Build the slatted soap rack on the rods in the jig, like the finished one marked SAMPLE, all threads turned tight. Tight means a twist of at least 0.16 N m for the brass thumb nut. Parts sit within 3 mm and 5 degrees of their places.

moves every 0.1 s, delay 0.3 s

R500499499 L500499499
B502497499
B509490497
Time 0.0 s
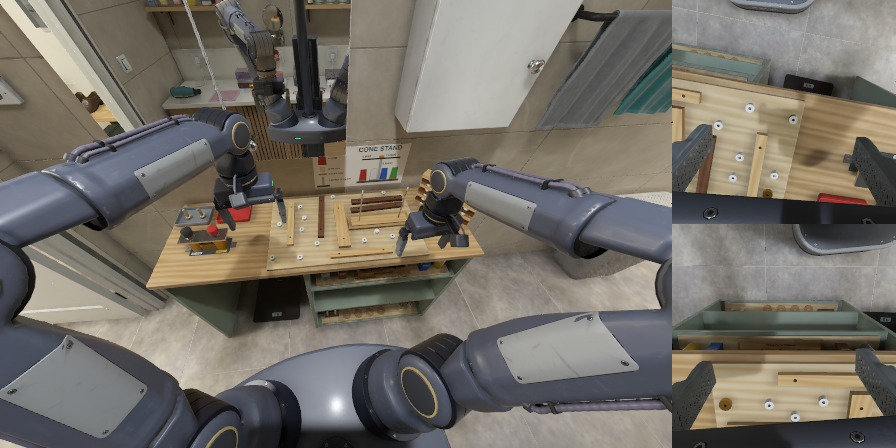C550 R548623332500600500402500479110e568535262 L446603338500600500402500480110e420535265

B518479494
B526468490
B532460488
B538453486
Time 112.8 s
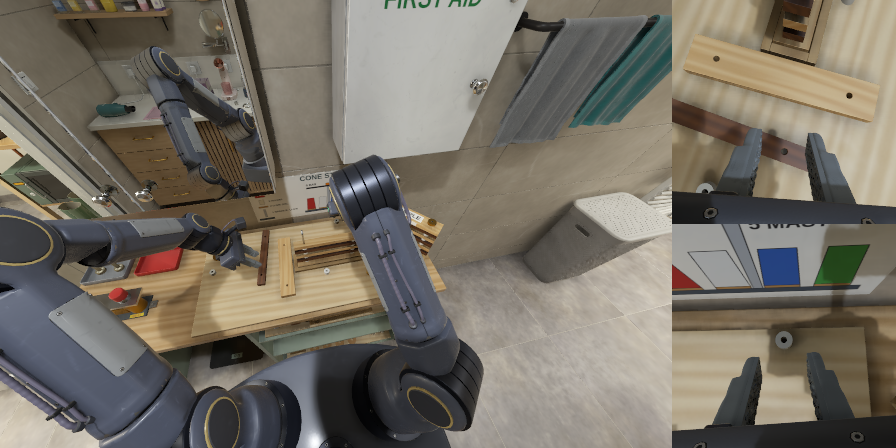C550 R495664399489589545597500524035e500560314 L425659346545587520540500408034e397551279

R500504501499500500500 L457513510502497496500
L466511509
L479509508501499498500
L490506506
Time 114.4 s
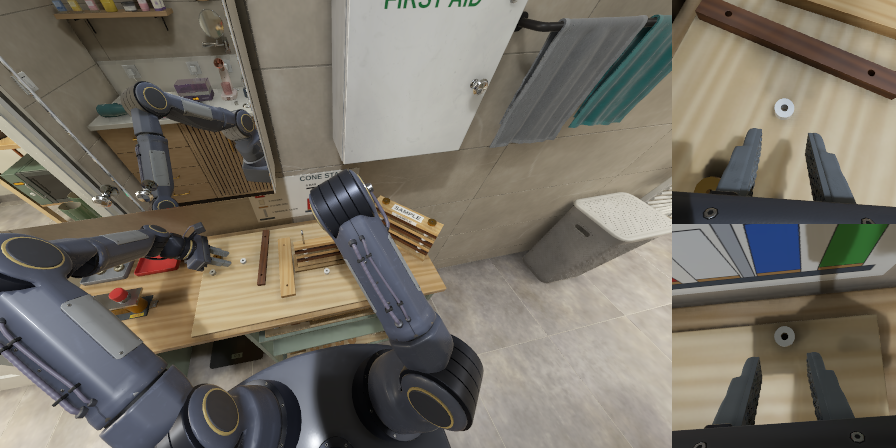C550 R495669400491591541598500521035e497565316 L399669353551582526545500411034e384567284

R500502506 L507501502
R498506512 L515504506
R497512517 L523511510
R497515516 L524515511
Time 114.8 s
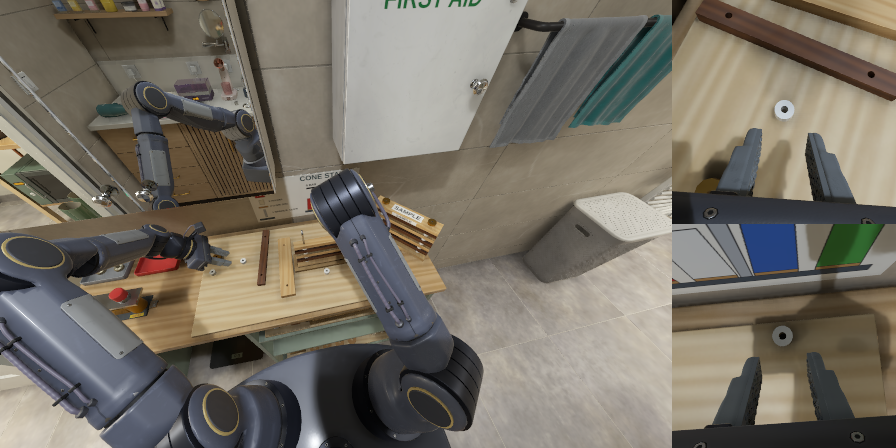C550 R495669400491591541598500521035e497565316 L399669354551582526545500411034e384567284

R498517512 L519518508
R499518506 L510518504
R500513502 L504513500
R501507500 L501507499
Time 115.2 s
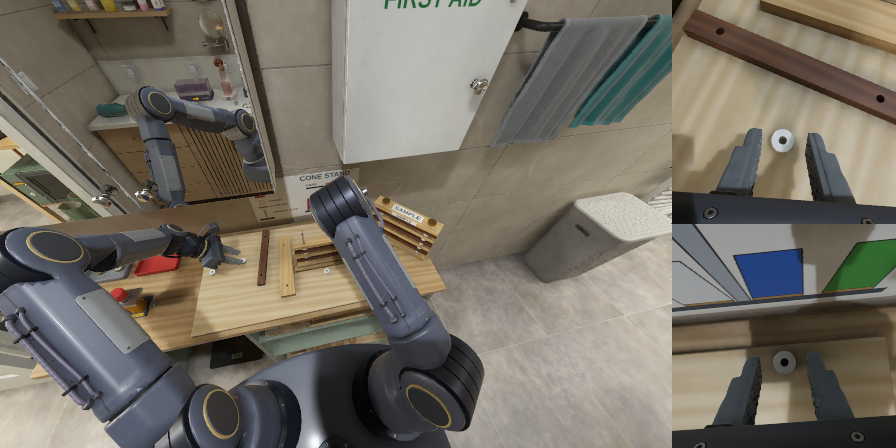C550 R494675407491591541598500520035e495571321 L407674358551582525545500411034e386569288

hold
hold
hold
R501499499500500500476 L501499499500500500477
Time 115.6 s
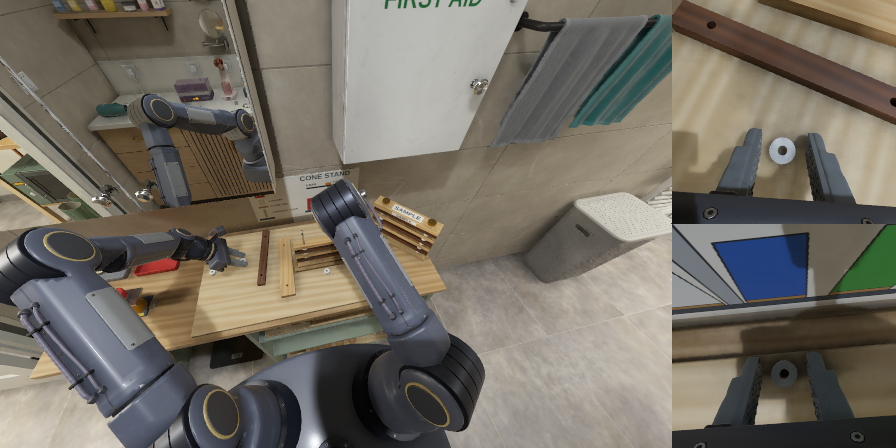C550 R493680408491591541598500520035e496576324 L409679358551582526545500411034e385573291

R501500499
L501500499
hold
hold
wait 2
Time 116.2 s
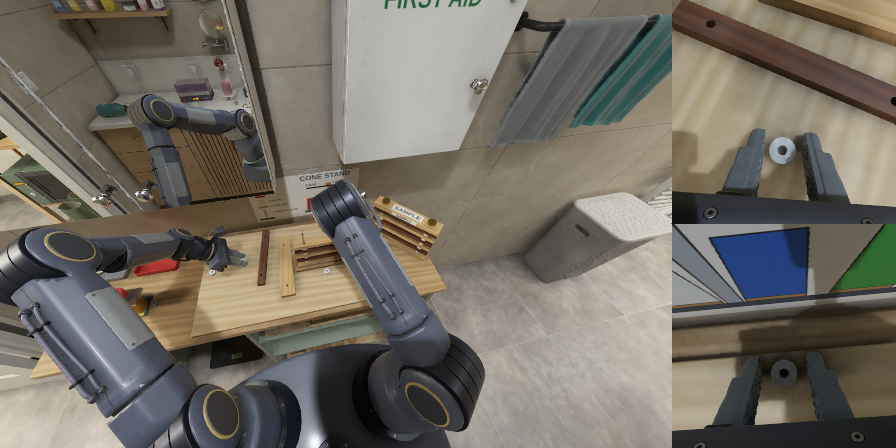C550 R493680408491591541598500520029e496576324 L409680358551582525545500411022e385573291

L501499499501500500492
R501499499500500500492
hold
hold
R501496499 L501496500
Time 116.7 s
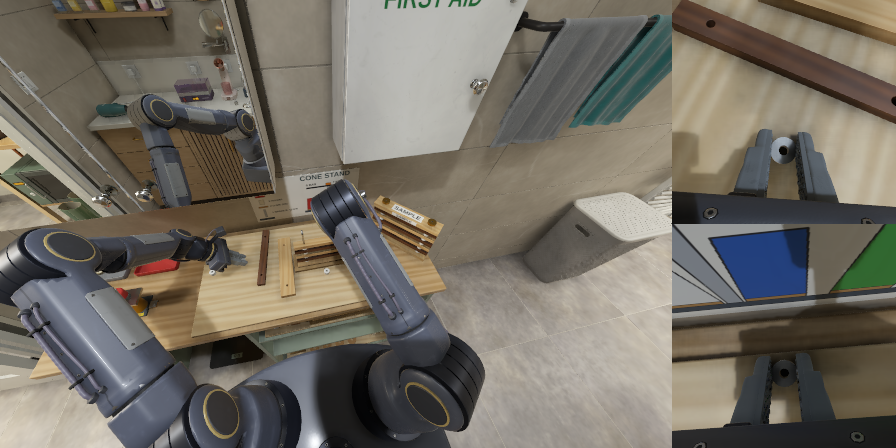C550 R493680408491591541598500520018e496576324 L409680358552582526545500411019e385573291

R501492499 L501492500
R500485497500499500500 L503486499
R499478493500497500500 L507480497
R498471485500494500500 L517474496500499500500
R497466476500491500500 L527470494
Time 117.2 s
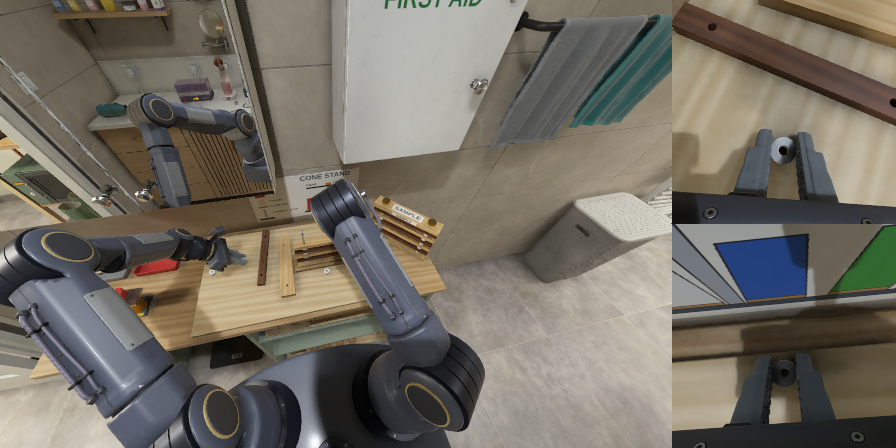C550 R493678408491591541598500521018e495574322 L409678358552582526545500411019e386571290

R495463468500487500500 L536467494
R494461464500485500500 L540465494e518474488
R495460463499484500500 L541463495e519475488
R495460464498484500500 L540463496e520476488
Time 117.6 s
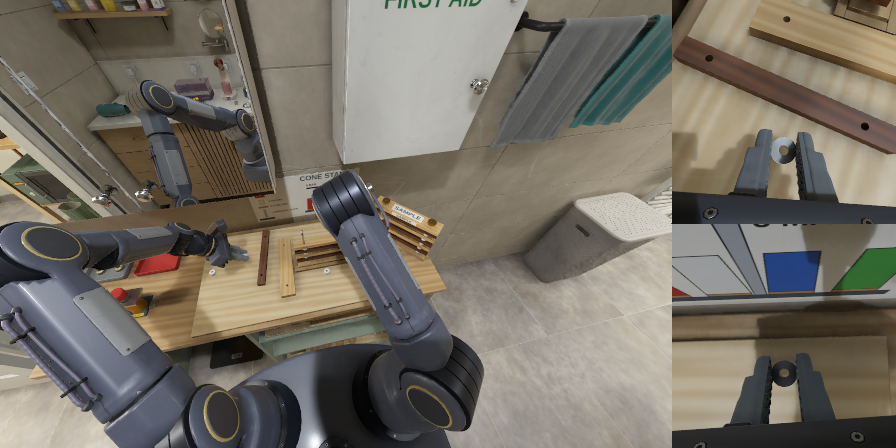C550 R492666401487591540595500530018e499561315 L417667357551582527546500411019e391561286

R498460463498484499500 L540462497
R503462462499484499500 L540464497
R511463464499484500500 L539464496
R520465467500484500500 L539464497
